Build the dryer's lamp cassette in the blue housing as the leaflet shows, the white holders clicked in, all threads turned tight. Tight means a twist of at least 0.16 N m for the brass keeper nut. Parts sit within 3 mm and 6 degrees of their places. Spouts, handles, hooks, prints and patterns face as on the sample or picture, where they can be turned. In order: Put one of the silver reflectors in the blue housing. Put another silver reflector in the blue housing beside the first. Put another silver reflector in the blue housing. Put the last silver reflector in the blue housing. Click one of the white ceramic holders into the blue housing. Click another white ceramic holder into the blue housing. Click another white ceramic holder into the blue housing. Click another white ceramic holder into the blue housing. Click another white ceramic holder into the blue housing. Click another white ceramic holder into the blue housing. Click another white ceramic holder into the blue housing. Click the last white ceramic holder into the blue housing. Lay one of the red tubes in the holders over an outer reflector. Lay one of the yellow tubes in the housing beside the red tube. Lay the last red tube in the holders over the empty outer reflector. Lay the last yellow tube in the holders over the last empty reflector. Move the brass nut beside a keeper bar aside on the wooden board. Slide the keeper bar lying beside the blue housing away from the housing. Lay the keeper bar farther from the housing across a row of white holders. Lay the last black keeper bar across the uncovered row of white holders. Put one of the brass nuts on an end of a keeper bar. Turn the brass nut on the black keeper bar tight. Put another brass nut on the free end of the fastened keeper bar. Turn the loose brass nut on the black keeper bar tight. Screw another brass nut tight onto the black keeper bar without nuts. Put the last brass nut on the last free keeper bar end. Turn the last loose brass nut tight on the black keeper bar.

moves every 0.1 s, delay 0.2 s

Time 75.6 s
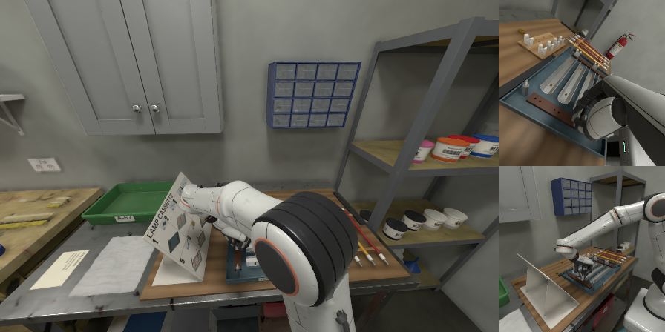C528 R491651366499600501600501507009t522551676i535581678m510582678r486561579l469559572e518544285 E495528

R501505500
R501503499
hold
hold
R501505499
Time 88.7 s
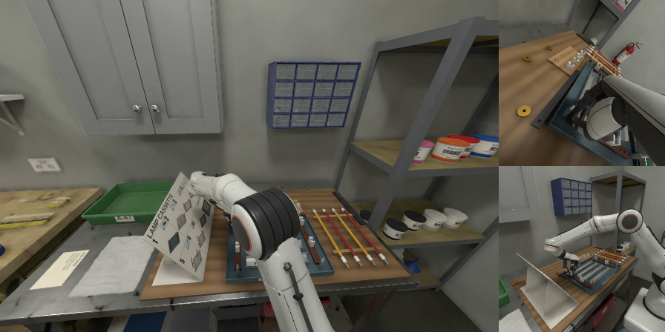C528 R489654396501600501599499510013t522548676i533583678m510582678r486561579l469560572e509556305 E495528

Rt500495500i501505500m500507500r500498505l501498505
Rm499506500l500498504
Rt500497500i501503500r500498510l501497508
Rm499501500r500498507l501499504
R501499498t500500501r500500505
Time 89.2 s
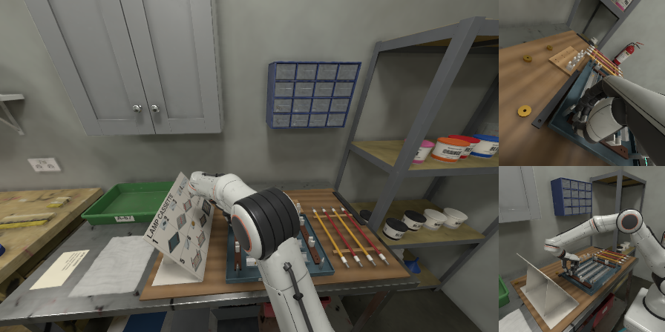C528 R489654396501600501599499510025t522543676i533589678m510590677r486559584l469558576e509556305 E495528

Rr500500503l501500502
Rr500500503l500500502
Rr500500503l500500502
Rr500499502l500500502
Rr500499502l501500502
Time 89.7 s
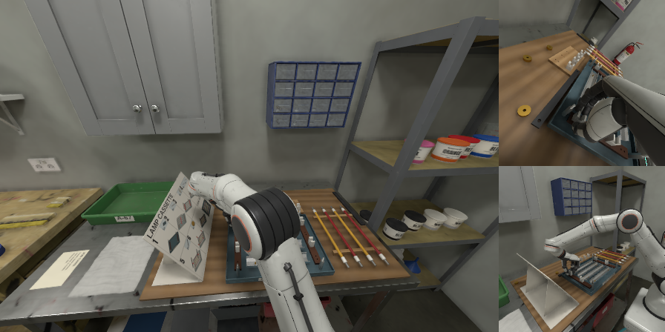C528 R489654396501600501599499510025t521543677i534589678m509590677r486558592l469557582e509556305 E495528

R501492499t500496500i500504500m500504501
R502479499l501499502
R508468501m500503500
R518462506
R530466511
R541476516500501500500
